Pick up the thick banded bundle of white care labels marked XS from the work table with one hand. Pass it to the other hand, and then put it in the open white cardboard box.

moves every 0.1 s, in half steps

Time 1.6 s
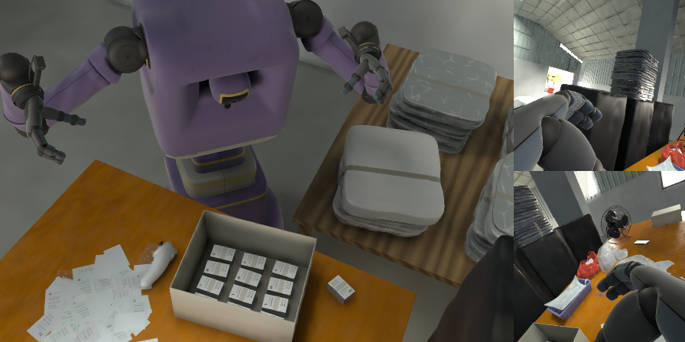C549 R408706450585549482475508404083t517489604i526592607m507592607e359751510 L570706494454545423433540563083t517511604i526408607m507408607e600764567

R501498503 L501498503
L501504498
L501514490502500501500
L501534477505502504500
L502554463507502504500
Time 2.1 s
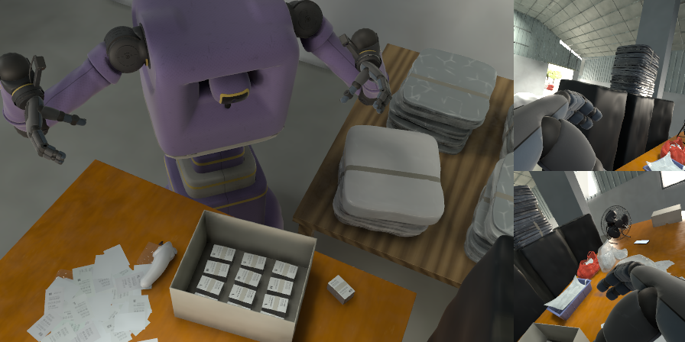C549 R408706450585549482475508404083t517489604i526592607m507592607e359751510 L571712489453546425433537565083t517511604i526408607m507408607e598766568

L503570453509502505500
R499496504 L505580447511502506500
L504584442511502506500
L504582442511502506500
L504582442512502508500
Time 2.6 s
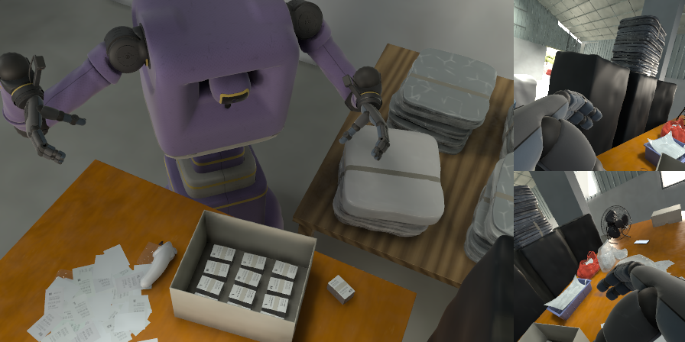C549 R408706450585549482475508404083t517489604i526592607m507592607e359751510 L572735474449551431433526570083t517511604i526408607m507408607e590775570

L504582442512502508500
L504582442511502506500
L504582442509502505500
L504582442509502505500
L505582445509502505500
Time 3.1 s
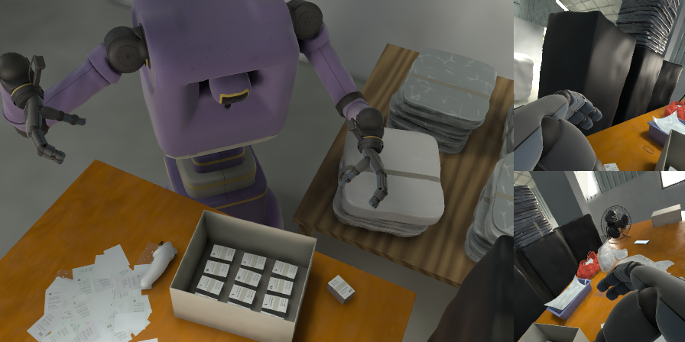C549 R408706450585549482475508404083t517489604i526592607m507592607e359751510 L573758457444554438434515573083t517511604i526408607m507408607e584779566

L504584442509500505500
R501498503 L504582442509500505500
L504582442509502505500
L506580443509502505500
L505576445510502503500
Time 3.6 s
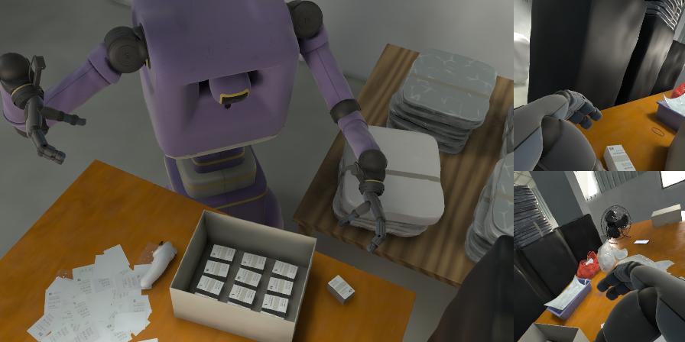C549 R408706450585549482475508404083t517489604i526592607m507592607e359751510 L574781441440556444435505575083t517511604i526408607m507408607e578779557

L504572449510500503500
L504558461508500502500
L504538476
L502518488502500501500
hold
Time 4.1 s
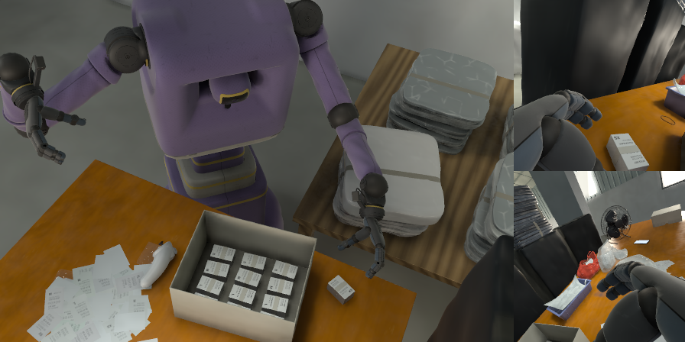C549 R408706450585549482475508404083t517489604i526592607m507592607e359751510 L575794433438558447435500576083t517511604i526408607m507408607e575775548

hold
hold
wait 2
L501494504
hold
hold
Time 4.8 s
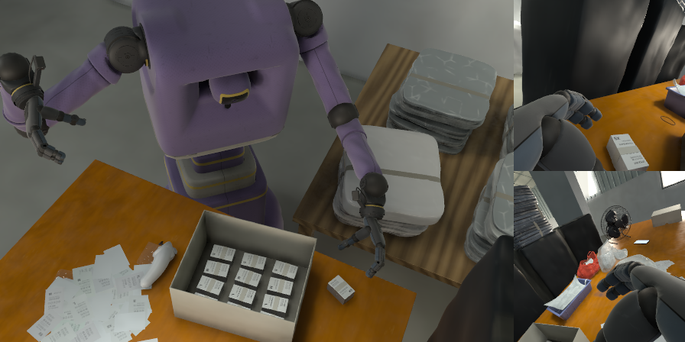C549 R408706450586549482475508404083t517489604i526592607m507592607e359751510 L575793433438558447435500576083t517511604i526408607m507408607e575775548

L502498501t500499500i500501500m500501500
L497504495t500496501i500505500m500505500
L490510484501498498500
L486520472501496496500t500496501i500505500m500505500
L481526462504494495500t500492502i500503501m500501501
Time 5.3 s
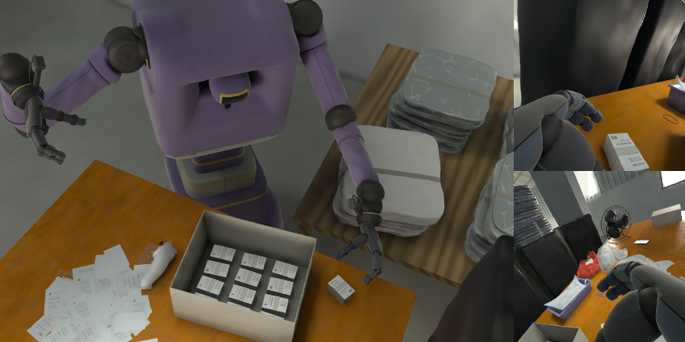C549 R408706450585549482475508404083t517489604i526592607m507592607e359751510 L573797428440560446434500575077t517506605i526414607m507414607e573774544

L481528462504494495500t500498501i500501500m500501500
L479526468501496496500
L482522477
L484516484t500496500i500505500m500505500
L488510492t500490500i500512500m500512500
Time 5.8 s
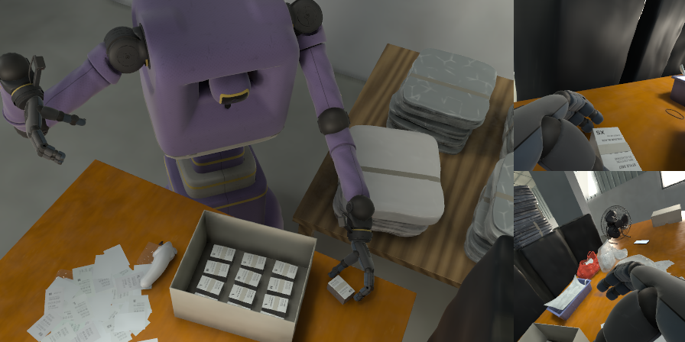C549 R408706450585549482475508404083t517489604i526592607m507592607e359751510 L568804420443561446432501573070t517502606i526417607m507417607e566769535

L490506497i500512500m500512500
Lt500492499i500511500m500511500
Lt500503500i500505500m500500499
Lt500493501m500501500
Lt501483500i500509498m500503499
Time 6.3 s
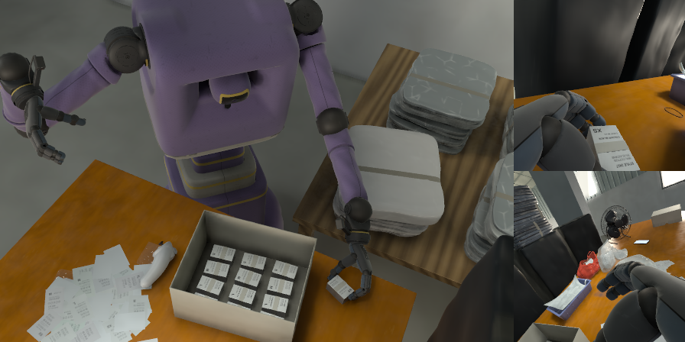C549 R408706450585549482475508404083t517489604i526592607m507592607e359751510 L567805419443561446432501573057t517498606i526426607m507426607e565769534

Lt501475499i500513498m500506500
Li500514497m500507499
L501496503t501478498i500516497m500509499
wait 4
L499496504
hold
hold
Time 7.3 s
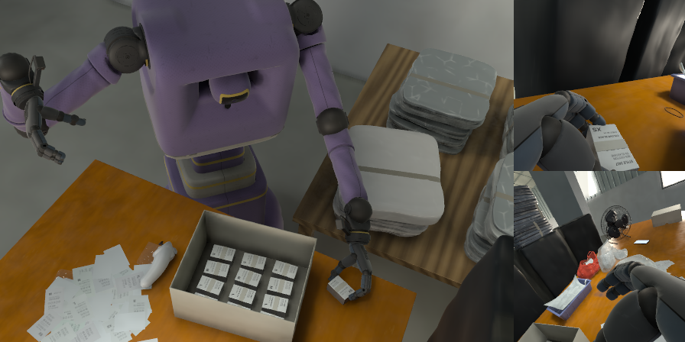C549 R408706450586549482475508404083t517489604i526592607m507592607e359751510 L567805419443561446432501573054t517496606i526426606m507426606e565769534

hold
L501488504
L501476504
L501460504499500497500
L499446504497504495500
